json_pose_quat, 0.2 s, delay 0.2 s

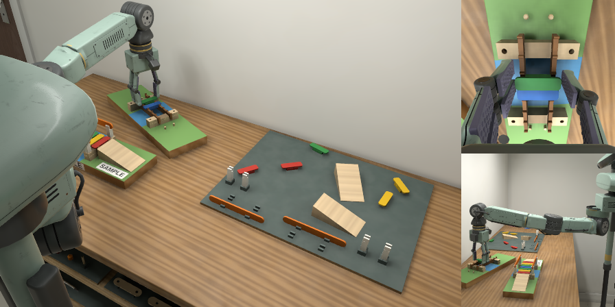R 852 239 82, 0 0 -100, 89 -46 0, 57. Base. Camera -66 -453 693, 74 32 -60, 41 -91 2
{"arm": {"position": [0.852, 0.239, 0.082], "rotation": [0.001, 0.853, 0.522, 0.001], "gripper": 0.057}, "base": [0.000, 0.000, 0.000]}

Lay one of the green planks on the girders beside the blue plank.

{"arm": {"position": [0.852, 0.239, 0.074], "gripper": 0.048}}
